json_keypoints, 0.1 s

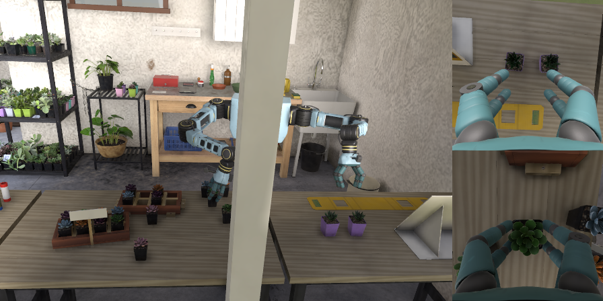R 525 -163 76, 8 -31 -95, -97 -26 0, 42, tips 19 -29 131, 19 29 131, -19 29 131, -19 -29 131. L 533 418 211, 36 9 -93, 26 -97 1, 57, tips 19 37 131, 19 -37 131, -19 -37 131, -19 37 131. Base. Camera 1893 62 886, -91 -12 -39, -15 99 5
{"right": {"points": [515.7, -125.0, 189.6, 555.1, -154.7, 75.9, 495.4, -170.4, 76.1], "thumb": [18.6, -28.9, 130.8], "index": [18.6, 29.1, 131.1], "middle": [-18.6, 28.7, 130.9], "ring": [-18.6, -29.0, 130.9]}, "left": {"points": [489.6, 407.5, 322.5, 543.3, 380.9, 211.6, 523.3, 455.6, 210.9], "thumb": [18.6, 36.9, 130.7], "index": [18.6, -36.6, 130.9], "middle": [-18.6, -37.1, 131.2], "ring": [-18.6, 36.6, 130.9]}, "base": [0.0, 0.0, 0.000]}

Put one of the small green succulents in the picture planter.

{"right": {"points": [526.0, -166.1, 227.2, 558.0, -197.7, 113.5, 512.7, -209.6, 113.7], "thumb": [18.6, -19.6, 128.8], "index": [18.6, 14.2, 127.2], "middle": [-18.6, 14.8, 127.2], "ring": [-18.6, -14.5, 127.9]}, "left": {"points": [489.4, 407.3, 322.7, 543.2, 380.2, 211.8, 522.9, 455.9, 211.1], "thumb": [18.6, 37.8, 130.7], "index": [18.6, -36.9, 130.9], "middle": [-18.6, -37.7, 131.2], "ring": [-18.6, 36.7, 130.9]}, "base": [0.0, -0.1, 0.000]}
